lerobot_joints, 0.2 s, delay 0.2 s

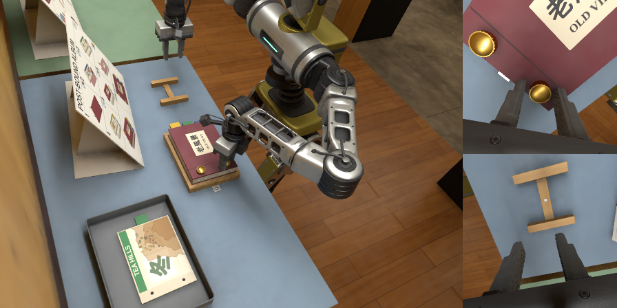R joints 113 69 -105 135 -79 89 -21, 308 -240 141, 0 0 -100, 100 -6 0, 39. L joints 91 56 -97 132 86 -85 -167, 323 186 70, 0 0 -100, -89 -46 0, 36. Torso joints 392. Base. Camera 759 708 906, -42 -49 -76, -86 49 16
{"right_j1.pos": 113.2, "right_j2.pos": 68.5, "right_j3.pos": -104.8, "right_j4.pos": 134.7, "right_j5.pos": -79.2, "right_j6.pos": 89.2, "right_j7.pos": -21.4, "right_grip.pos": 36, "left_j1.pos": 90.7, "left_j2.pos": 56.2, "left_j3.pos": -97.1, "left_j4.pos": 131.6, "left_j5.pos": 86.0, "left_j6.pos": -85.0, "left_j7.pos": -167.1, "left_grip.pos": 32, "t1.pos": 391.9, "forward.pos": 0.0, "left.pos": 0.0, "turn_left.pos": 0.0}

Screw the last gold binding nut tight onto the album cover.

{"right_j1.pos": 113.2, "right_j2.pos": 68.5, "right_j3.pos": -104.8, "right_j4.pos": 134.7, "right_j5.pos": -79.1, "right_j6.pos": 89.2, "right_j7.pos": -21.4, "right_grip.pos": 36, "left_j1.pos": 89.7, "left_j2.pos": 56.2, "left_j3.pos": -95.9, "left_j4.pos": 131.6, "left_j5.pos": 85.9, "left_j6.pos": -85.6, "left_j7.pos": -143.9, "left_grip.pos": 32, "t1.pos": 391.9, "forward.pos": -0.1, "left.pos": 0.0, "turn_left.pos": 0.0}
